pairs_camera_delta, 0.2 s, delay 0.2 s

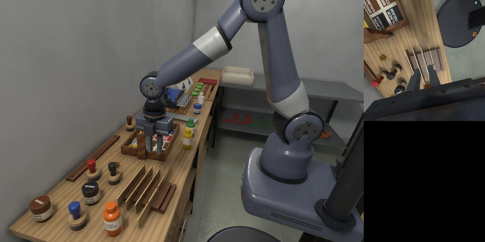R -92 95 682, -5 90 44, 95 17 -25, 22. Base. Camera 564, 5 -89 -45

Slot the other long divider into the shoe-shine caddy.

position x=+9 y=+75 z=-20 rotation rx=+0.3 ry=+0.9 rz=+0.4
